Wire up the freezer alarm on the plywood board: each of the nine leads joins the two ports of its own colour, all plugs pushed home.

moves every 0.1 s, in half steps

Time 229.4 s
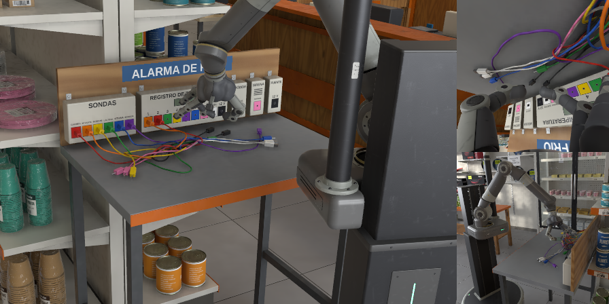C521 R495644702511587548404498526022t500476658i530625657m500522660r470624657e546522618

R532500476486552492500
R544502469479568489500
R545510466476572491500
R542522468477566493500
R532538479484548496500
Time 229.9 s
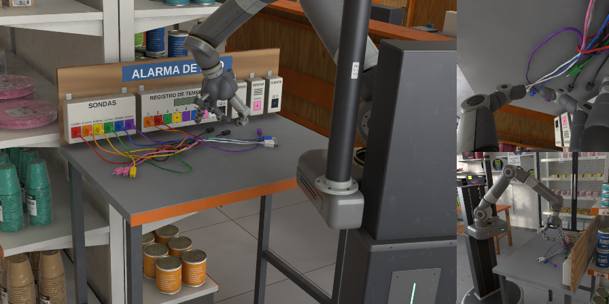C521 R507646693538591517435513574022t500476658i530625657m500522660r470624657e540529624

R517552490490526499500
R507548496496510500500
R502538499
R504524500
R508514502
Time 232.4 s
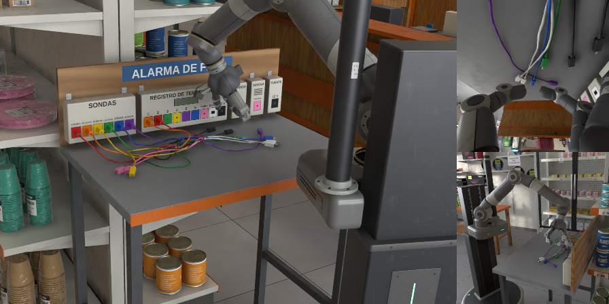C521 R510645712545587518464499593022t500476658i530624657m500522660r470624657e534539631

R479500515507506500500
hold
hold
hold
R518498487496498500500
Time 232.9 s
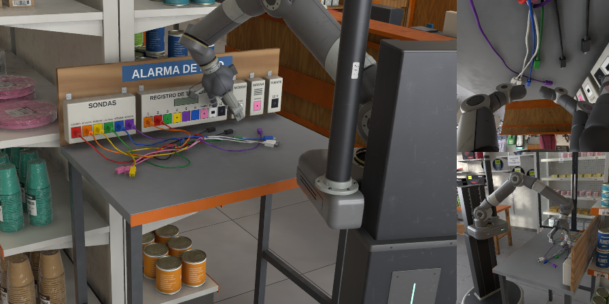C521 R508645714546587519467496594022t500476658i530624657m500522660r470624657e532541632

R536496471492496502500
R558492454489496504500
R577492438481496504500
R587500432480494505500
R585510431480494505500
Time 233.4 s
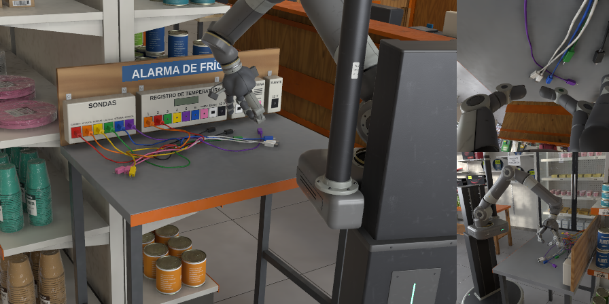C521 R525645700542590510462507592022t500476658i530624657m500522660r470624657e545528627

R575522439480496502500
R558534454484496500500
R535546472491498501500
R514552489
R502546496
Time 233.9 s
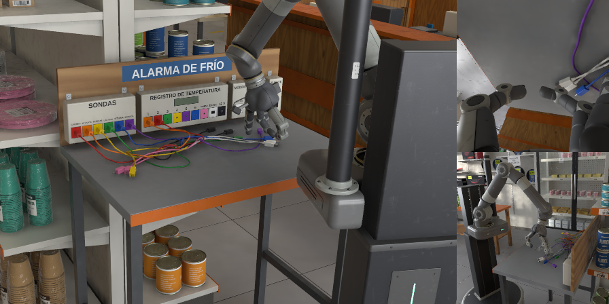C521 R539655689541591501459517590022t500476658i530624657m500522660r470624657e550525627

R499532498
R502518492
R505510481
R509504464
R510502450
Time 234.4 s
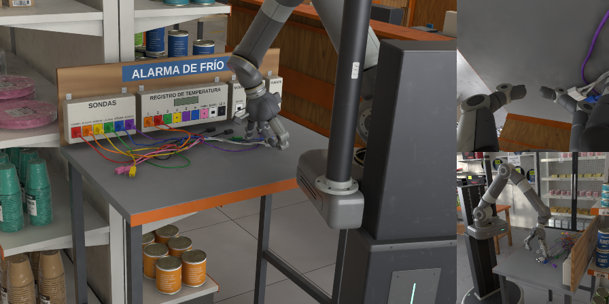C521 R539660685540592502459516590022t500476658i530627654m500522660r470624657e549525627

R508500444i500497503
R505500446i500496504
R501494455
R501484467497500499500i500495505
R501474490
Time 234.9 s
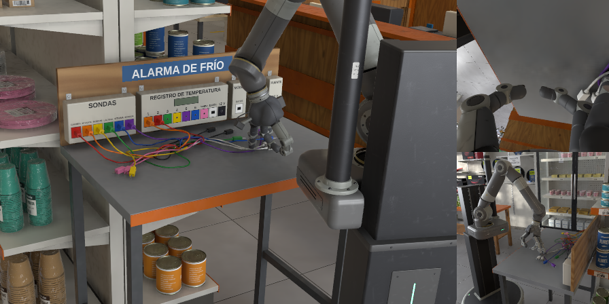C521 R541658672540592502459516590022t500476658i530625657m500522660r470624657e552520619

R500466516i500499501
R501474548i500501499
R500486574
R499496589
R500502591i500502498
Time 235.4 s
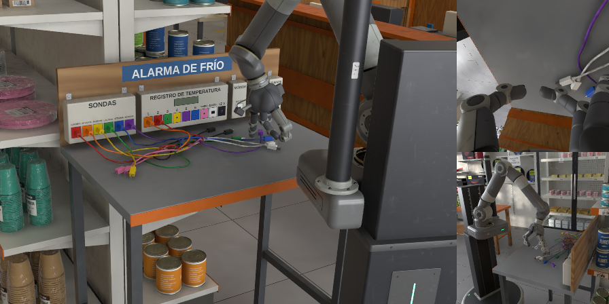C521 R540653686540591501459517590022t500476658i530623659m500522660r470624657e552523625

R501514569
R502526546
R502530522i500503497
R500526504
R503518489
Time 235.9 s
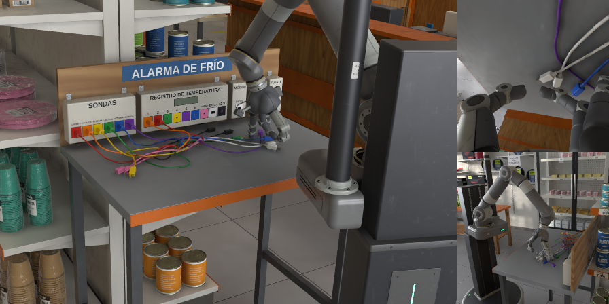C521 R541659698541591500459518590022t500476658i530623659m500522660r470624657e549529633

R506508478
R508500467i500502498
R509494460
R508478470i500502498
R503464486i500504496
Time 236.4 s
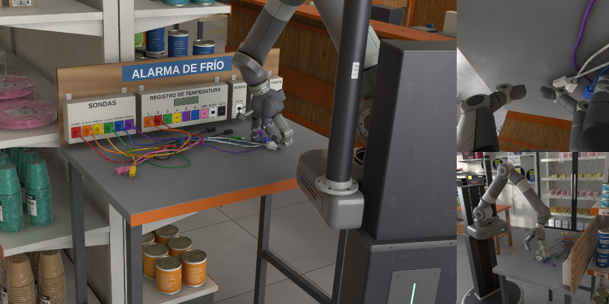C521 R543658689540591501459517590022t500476658i530622659m500522660r470624657e551525628

R488452503502502499500i500504497
R471448517503502498500
R445456533510504497500i500501499
R424472548514506496500
R411486553516508495500
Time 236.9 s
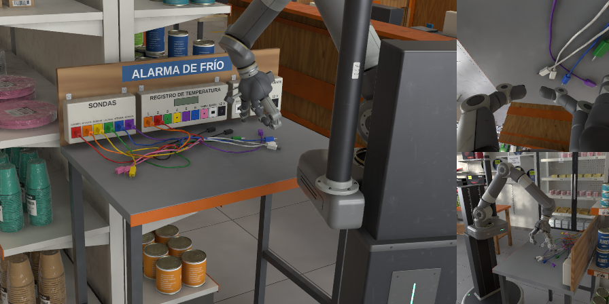C521 R531646696542591507462511592022t500476658i530625657m500522660r470624657e548525626

R408494557516508495500
R410500556517506497500
R415502553519506496500
R432502543514504496500
R455502529511502498500
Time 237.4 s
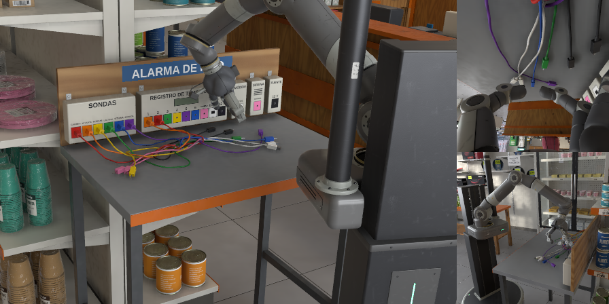C521 R507645710546587516469499595022t500476658i530625657m500522660r470624657e532540631

R479500512
hold
hold
R501500502
hold
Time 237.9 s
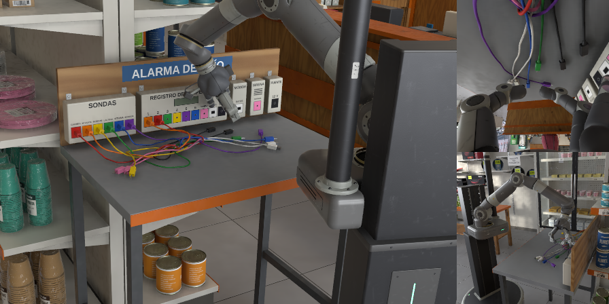C521 R505645712546587519469496595022t500476658i530625657m500522660r470624657e530542632

R501502502m500499500
R504510502500502500500t500503499i500498502m500495498r500498502
R504522507500504500500t500501500i500500499m500499500r500500501
R506540515500506500500t500503499i500499501m500495498r500498502
R509554518500508500500t500501500i500501499m500501500r500501499
